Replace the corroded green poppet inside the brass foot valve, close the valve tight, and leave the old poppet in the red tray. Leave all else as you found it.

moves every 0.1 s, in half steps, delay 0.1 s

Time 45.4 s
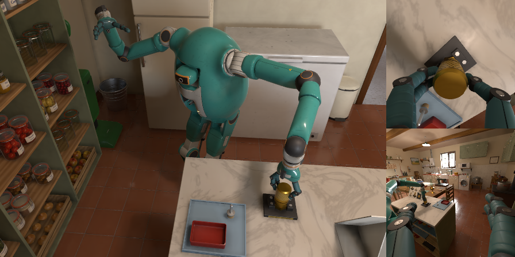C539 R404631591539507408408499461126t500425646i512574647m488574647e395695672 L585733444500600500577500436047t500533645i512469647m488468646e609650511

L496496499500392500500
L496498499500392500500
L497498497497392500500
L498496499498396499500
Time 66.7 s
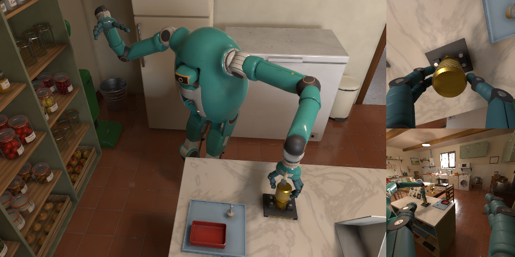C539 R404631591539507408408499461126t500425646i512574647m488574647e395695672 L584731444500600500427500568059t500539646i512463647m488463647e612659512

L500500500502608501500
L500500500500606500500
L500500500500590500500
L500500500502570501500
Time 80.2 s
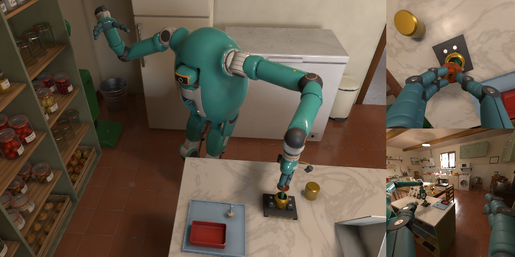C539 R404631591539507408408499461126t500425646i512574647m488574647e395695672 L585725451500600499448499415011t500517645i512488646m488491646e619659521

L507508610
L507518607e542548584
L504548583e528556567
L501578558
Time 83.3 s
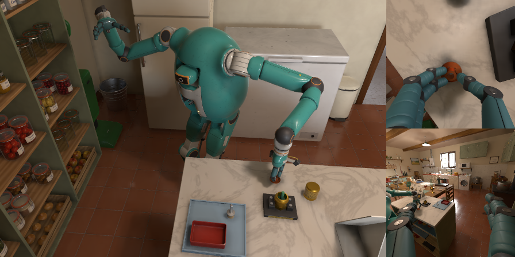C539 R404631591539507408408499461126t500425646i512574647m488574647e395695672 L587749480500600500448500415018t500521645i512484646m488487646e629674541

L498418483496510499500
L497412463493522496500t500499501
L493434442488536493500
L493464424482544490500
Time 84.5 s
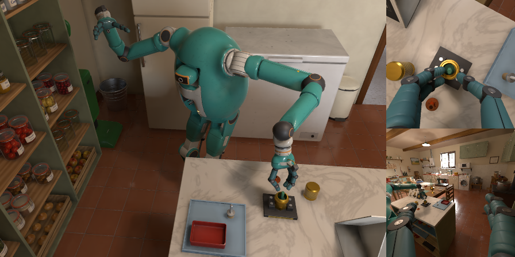C539 R404631591539507408408499461126t500425646i512574647m488574647e395695672 L583730444509595470404500472022t500520646i512481646m488481646e620663522

L500516500
hold
hold
L500508500t500496500i500503501m500503501
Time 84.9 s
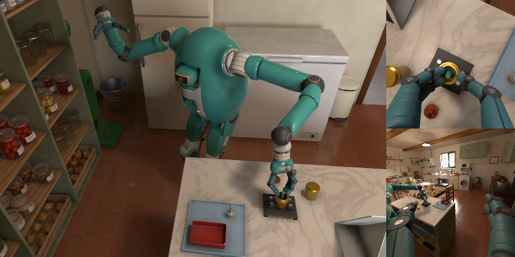C539 R404631591539507408408499461126t500425646i512574647m488574647e395695672 L583733444509595469404500472022t500520646i512481646m488481646e620663522

L501514498t500495500i500504501m500504501
L501514498t500495500i500505500m500504500
L501512498t500495500i500506500m500506500
L500508500t500495500i500506500m500506500
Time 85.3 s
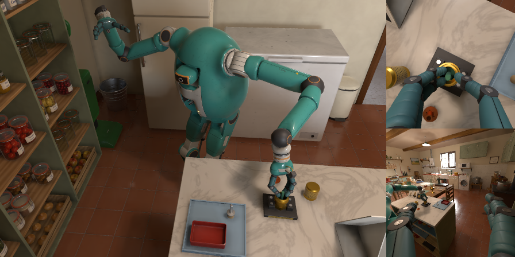C539 R404631591539507408408499461126t500425646i512574647m488574647e395695672 L583736444509595469404500472011t500514646i512486647m488485647e620664522

Lt500495500i500506500m500505500
Lt500495500i500506500
Lt500495500i500506500m500500499
Lt500498499i500502499m500504499
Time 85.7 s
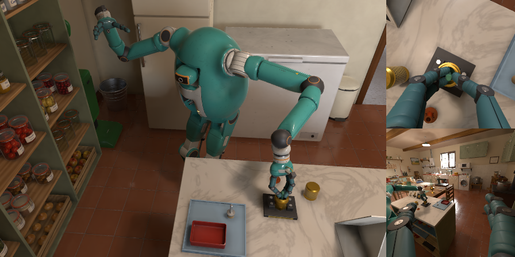C539 R404631591539507408408499461126t500425646i512574647m488574647e395695672 L583736444509595469404500472003t500510646i512492648m488488647e620664522

Lt500496498i500503498m500506498
Lt500498498i500501498m500506498
Lt500496499i500503499m500506499
Lt500496498
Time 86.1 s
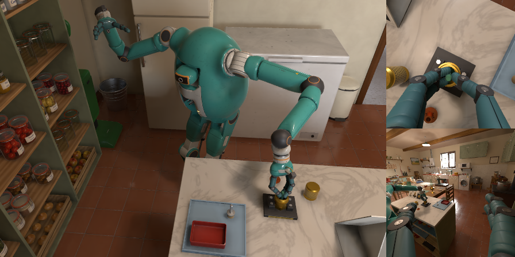C539 R404631591539507408408499461126t500425646i512574647m488574647e395695672 L583737444509595469404500472002t500510646i512492647m488490647e620664522

Le502522504
Le504548511
Le501560511
Le498562512
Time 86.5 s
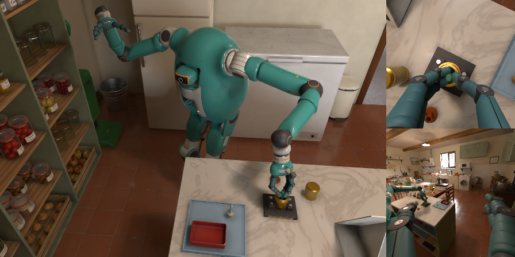C539 R404631591539507408408499461126t500425646i512574647m488574647e395696672 L583736444509595469404500472001t500510645i512493647m488490647e620673523

L498500499t500495498m500505498e494562511
Le490564510
L498492499t500494498e491544505
L498480499m500506498
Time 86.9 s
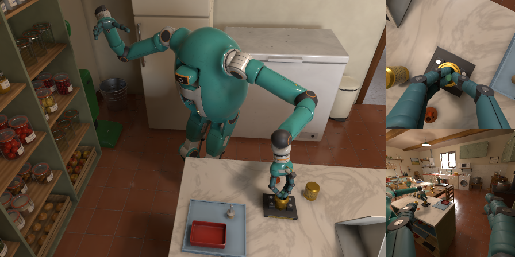C539 R404631591539507408408499461126t500425646i512574647m488574647e395695672 L583736444509595469404500472001t500510646i512493647m488490647e618685525

L500470500
L500462500
L498452499
L496436499500502500500
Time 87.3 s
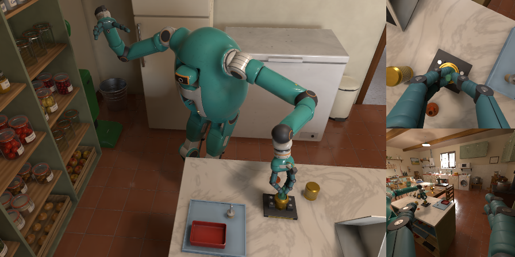C539 R404631591539507408408499461126t500425646i512574647m488574647e395695672 L583727444509595469404500472000t500509646i512493647m488490647e619682524

L472444487500516497500
L439468467499534494500
L416488454498546490500
L406498451496552489500
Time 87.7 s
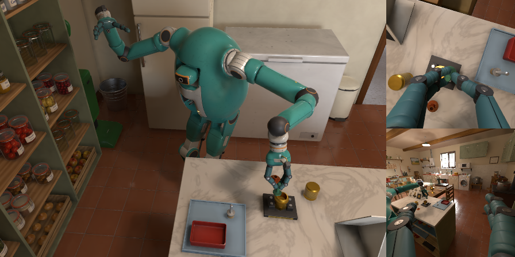C539 R404631591539507408408499461126t500425646i512574647m488574647e395695672 L571719438506594466400505494000t500509646i512493647m488490647e614674516

L403502451498554490500
L405502452498554493500e448478447
L407502452500554497500
L409502450500554500500
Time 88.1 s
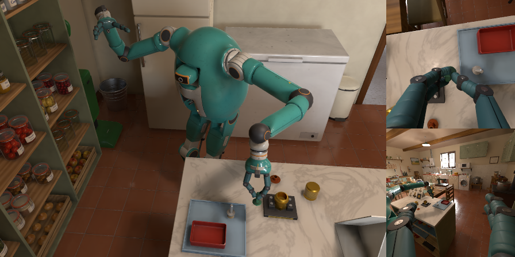C539 R405631591539507408408498461126t500425646i512574647m488574647e396695672 L550719427498593464407511535000t500509646i512493647m488490647e602669503

L412506453503554503500
L412502453502552507500
L415502455502552510500
L416504457503550513500
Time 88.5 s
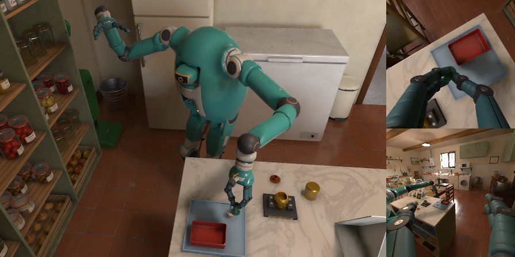C539 R404631591539507408408499461126t500425646i512574647m488574647e396695672 L530720417481594471427507568000t500509646i512493647m488490647e586674494

L421506458500548516500e419534466
L424512460497548516500
L439530467497538513500
L457544477497526510500
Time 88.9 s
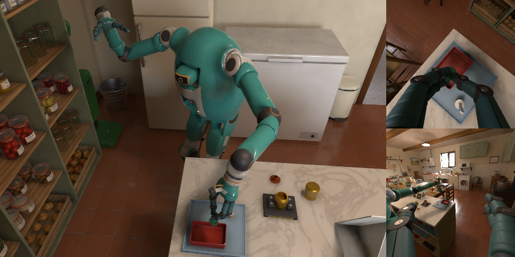C539 R404631591539507408408499461126t500425646i512574647m488574647e395695672 L514723409462591480454500589000t500509646i512493647m488490647e568680488

L478554489499514504500
L493540496
L501522498497500500500
L503510500
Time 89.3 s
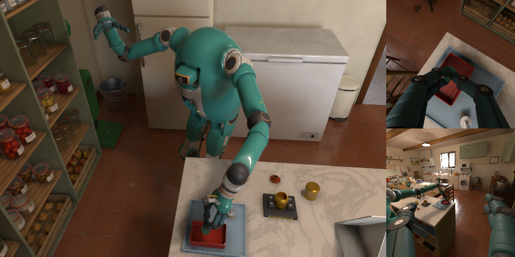C539 R404631591539507408408499461126t500425646i512574647m488574647e395695672 L511732408459590482460500592000t500509646i512493647m488490647e563683487

Lm500507497
hold
hold
L499502502
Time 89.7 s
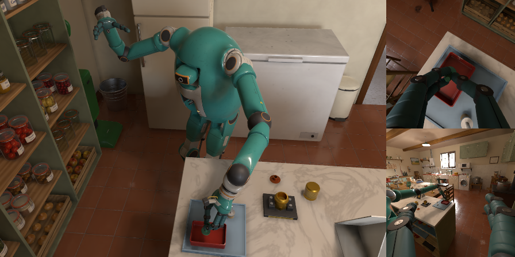C539 R404631591539507408408499461126t500425646i512574647m488574647e396695672 L511733408459590482460500592000t500509646i512493647m488491647e563683487

L496504502
L493506502
L493508502
L495508503
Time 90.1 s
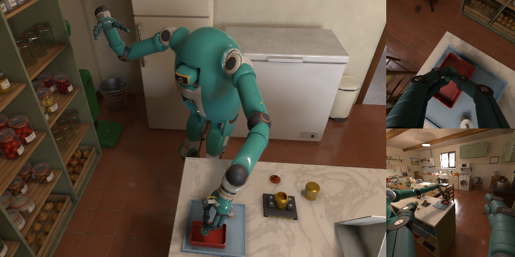C539 R404631591539507408408499461126t500425646i512574647m488574647e396695672 L509734408459589482460500592000t500509646i512493647m488491647e563684488

L495508503
L495508503
L495510503
L496510502
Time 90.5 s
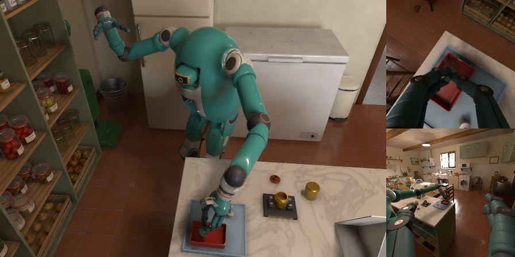C539 R404631591539507408408499461126t500425646i512574647m488574647e396695672 L508736409459590482460500591000t500509646i512493647m488491647e562685488

L499510502
L500510500
L500510500
L500510500
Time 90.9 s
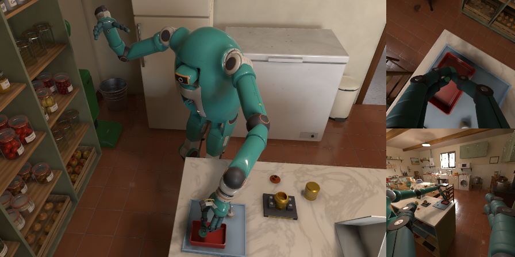C539 R404631591539507408408499461126t500425646i512574647m488574647e396695672 L508738409459589482460500592000t500509646i512493647m488491647e562686488

L502510501
L502510501
L500510500
L500510500
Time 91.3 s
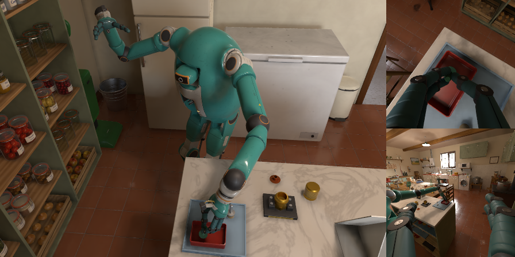C539 R404631591539507408408499461126t500425646i512574647m488574647e396695672 L508741409459590482460500591000t500509646i512493647m488491647e562687488

L498508499
L500500500
hold
Li500504498m500505498
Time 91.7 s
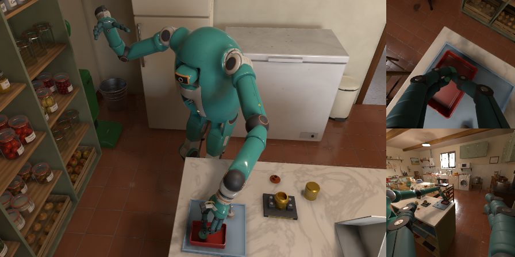C539 R404631591539507408408499461126t500425646i512574647m488574647e396695672 L508741409459590482460500592000t500509645i512493647m488491647e561687488

hold
hold
hold
Lt500496498i500503499m500505498
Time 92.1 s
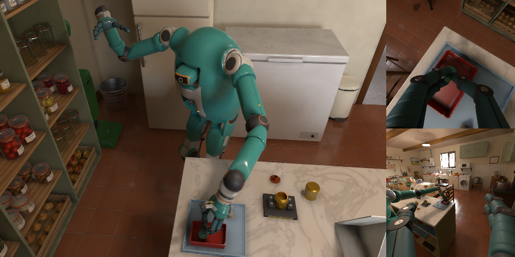C539 R404631591539507408408499461126t500425646i512574647m488574647e396695672 L508741409459590482460500591000t500509645i512493646m488491647e561687488

Lt500500499i500498500m500500499
Lt500508500i500491500m500493499
Lt500513500i500486500m500489499
Li500486500m500489500
Li500492500m500493500
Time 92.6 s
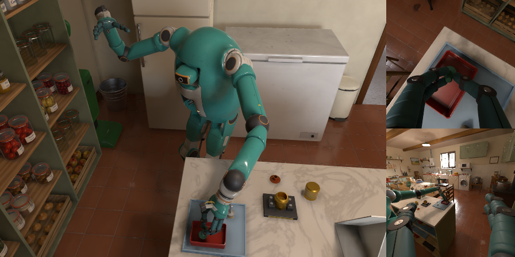C539 R404631591539507408408499461126t500425646i512574647m488574647e396695672 L508741409459589482460500591017t500518645i512484646m488483646e561687488

hold
hold
hold
L505486504501498498500
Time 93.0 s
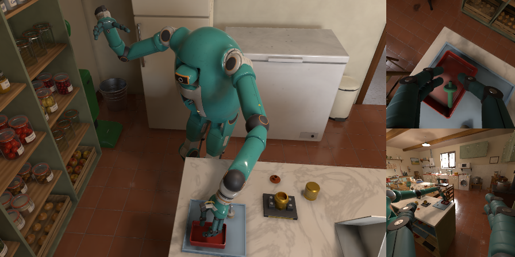C539 R404631591539507408408499461126t500425646i512574647m488574647e396695672 L508741409459589482460500592026t500522645i512479646m488479646e561687488

L510470510504498495500
L519456521508494491500
L528450529511488486500
L537464536518476484500
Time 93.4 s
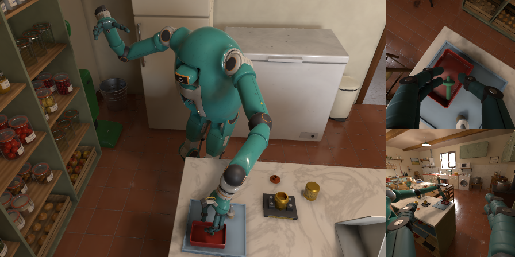C539 R404631591539507408408499461126t500425646i512574647m488574647e396695672 L511734412465592484456499590026t500522645i512479646m488479646e567683488

L542484543521466484500
L544496547521460481500
L545502545521456481500
L542504543518456481500
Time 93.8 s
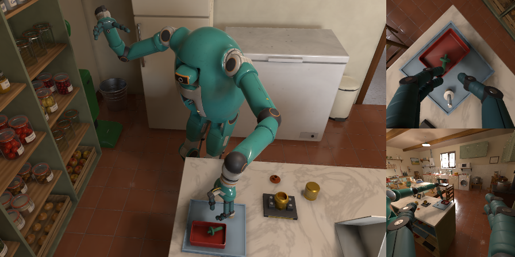C539 R404631591539507408408499461126t500425646i512574647m488574647e396695672 L521731422481598491433494574026t500522645i512479646m488479646e575679489

L539504540515460482500
L533502535513464485500e513500506
L525502529509470486500e510500503
L519502521506480489500e507496501
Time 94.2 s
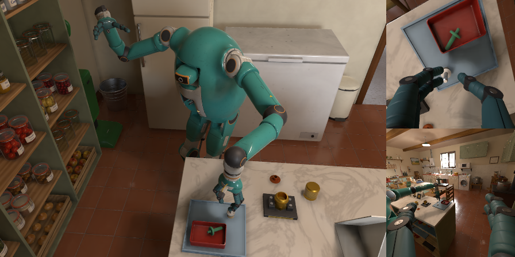C539 R404631591539507408408499461126t500425646i512574647m488574647e396695672 L530731430495600497414497551026t500522645i512479646m488479646e579678491

L513504513505488494500e504500501
L506498505503494497500
hold
hold
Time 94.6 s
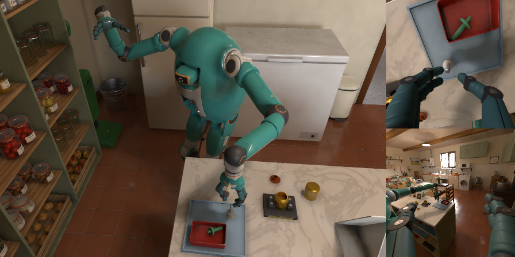C539 R404631591539507408408499461126t500425646i512574647m488574647e395695672 L532732433500600500410500543026t500522645i512479646m488479646e579678491

hold
hold
L501512498t500499500
L500524497t500496499i500503500m500502500
L500532497t500497500
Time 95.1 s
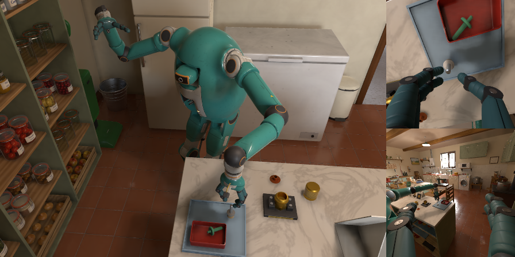C539 R404631591539507408408499461126t500425646i512574647m488574647e395695672 L533734432500600500410500543025t500521645i512479646m488479646e579679491

L501534498t500498500i500501500m500501500
L500528500t500496499i500503499m500503499
L500520500t500499500i500501500m500500501
L500510500t500497499i500503499m500503499
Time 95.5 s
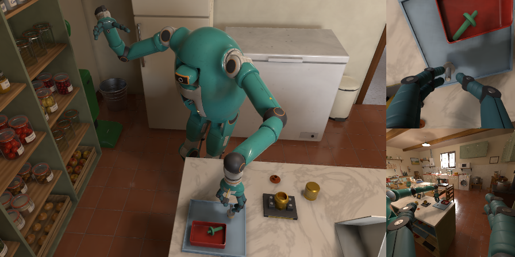C539 R404631591539507408408499461126t500425646i512574647m488574647e395695672 L533740432500600500410500543019t500517645i512482646m488481646e578682491

L500504500t500501500i500499500m500499500
Lt500497499i500502499m500502499
Lt500501501i500499501m500500501
Lt500499501i500501501m500501501
Lt500498501i500503501m500503501
Lt500496500i500504500m500505500
Lt500495500i500505500m500505500
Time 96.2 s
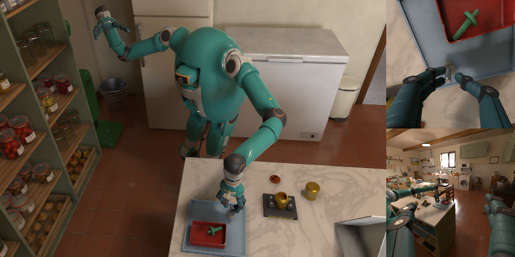C539 R404631591539507408408499461126t500425646i512574647m488574647e395695672 L533741432500600500410500543013t500515645i512485647m488484647e578682491

Lt500495500i500505500m500505500
Lt500496500i500505500m500505500
Lt500496500i500505500m500506500
Lt500501500i500505500m500501500
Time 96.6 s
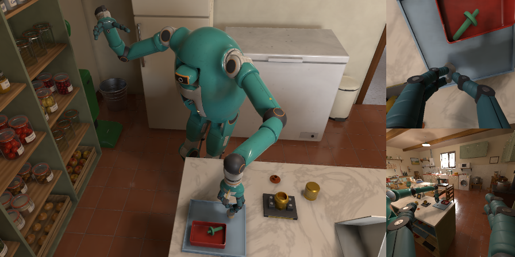C539 R404631591539507408408499461126t500425646i512574647m488574647e395695672 L533741432500600500410500543004t500510646i512490647m488488647e578682491

Lt500501500i500505500m500500499
Lt500497499i500501499m500504498
Lt500494498i500502499m500507498
Li500501499
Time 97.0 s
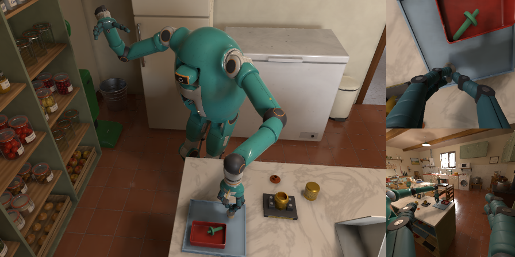C539 R404631591539507408408499461126t500425646i512574647m488574647e395695672 L533741432500600500410500543001t500510645i512494646m488489647e578682491

hold
hold
L500490500
L500478500
L500466500
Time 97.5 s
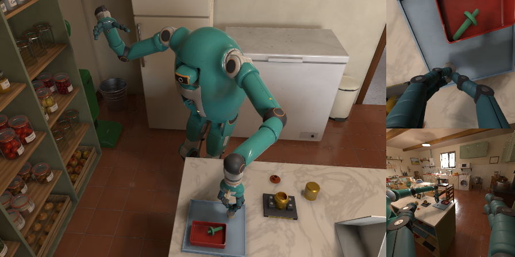C539 R404631591539507408408499461126t500425646i512574647m488574647e395695672 L533740432500600500410500543000t500509645i512495646m488489647e579681491

L500458500
L507442501500494500500
L517432504500486500500
L536438509500470500500
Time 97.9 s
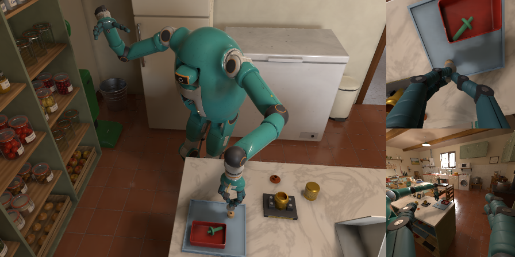C539 R404631591539507408408499461126t500425646i512574647m488574647e395695672 L534729432500600500409500540000t500509645i512495646m488489647e581674491

L554454513501456498500e540470515
L561472514500450500500e546480523
L564488514500448500500e549480528
L564496514500448500500e545472524
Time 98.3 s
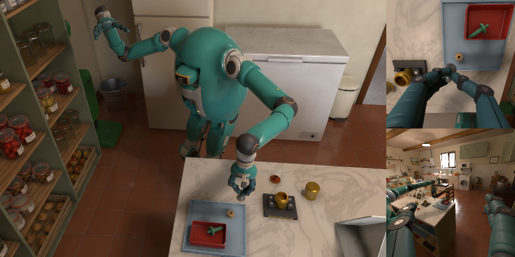C539 R404631591539507408408499460126t500425646i512574647m488574647e396695672 L545720435500600499400500508000t500509645i512495646m488489647e592669496

L564500514501448498500e542474527
L564498514501446498500
L565498515500446500500
L564500517500448500500
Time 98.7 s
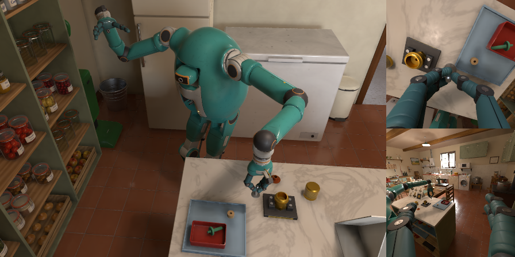C539 R404631591539507408408499461126t500425646i512574647m488574647e395695672 L560720438500600500405500468000t500509645i512495646m488489647e601663502

L563498515501448498500
L561500514501450498500
L559500513500452500500
L557500513500454500500
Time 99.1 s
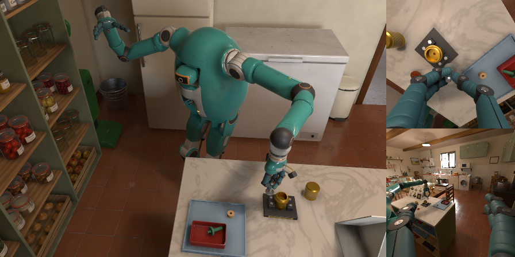C539 R404631591539507408408499461126t500425646i512574647m488574647e395695672 L574720441500600500425500434000t500509645i512495646m488489647e608664508

L549506512500460497500
L534522510500470497500
L522538505501482498500
L512538502500492500500
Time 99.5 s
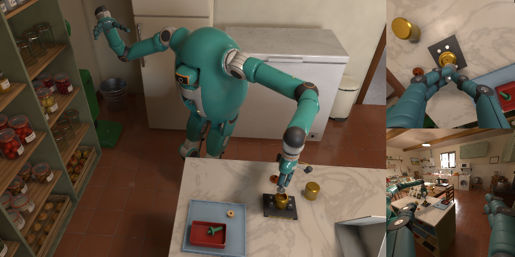C539 R404631591539507408408499461126t500425646i512574647m488574647e395695672 L583723443500600500446500416000t500509645i512495646m488489647e612667512

L503526500
L499514502t500497499m500507497
hold
hold
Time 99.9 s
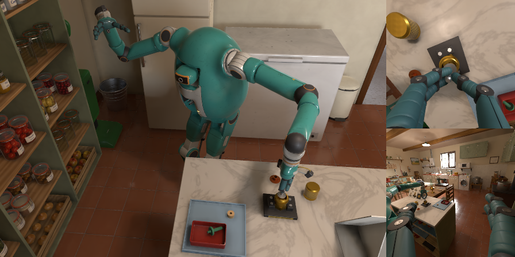C539 R404631591539507408408499461126t500425646i512574647m488574647e395695672 L584728443500600500447500415000t500509645i512495646m488489647e612668513

hold
hold
L501502498501500498500
L503504497505500497500
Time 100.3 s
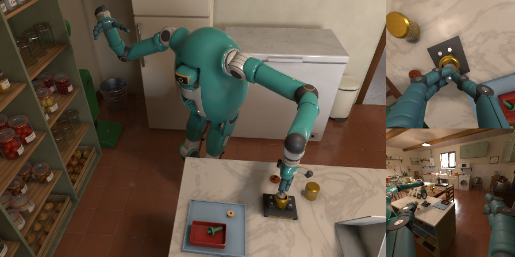C539 R404631591539507408408499461126t500425646i512574647m488574647e395695672 L584728443500600500447500415000t500509645i512495646m488490647e612668512

L503506497507500495500
L503506497505500497500
L501508498
L500510500t500495498m500505498e497514497
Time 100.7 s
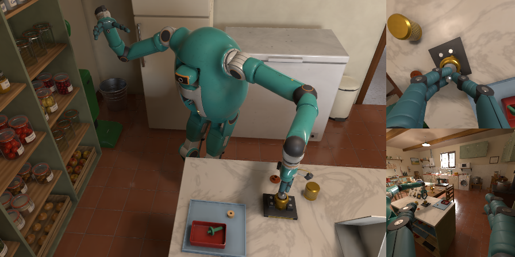C539 R404631591539507408408499461126t500425646i512574647m488574647e395695672 L585730443503600504448505415000t500509645i512495646m488490647e610668510

L502510501e500512500
L500508500
L500510500
L498508499
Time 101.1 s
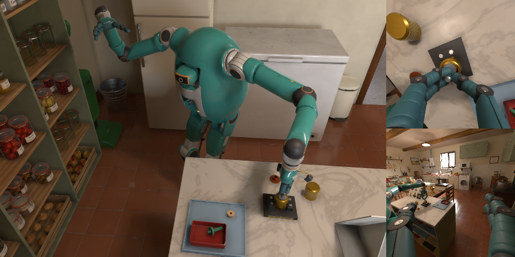C539 R404631591539507408408499461126t500425646i512574647m488574647e395695672 L585732443503600504448505415000t500509645i512495646m488490647e610670510

L500510500
L502510501
L502510501
L500510500
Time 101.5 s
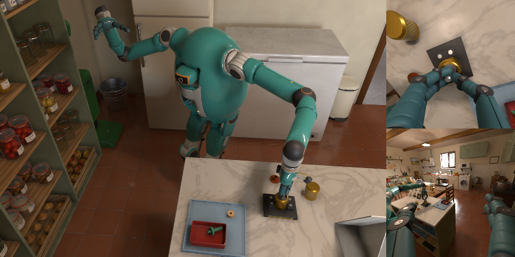C539 R404631591539507408408499461126t500425646i512574647m488574647e395695672 L585734443503600504448505415000t500509645i512495646m488490647e610671510

L498510499
L500510500
L500506500
hold
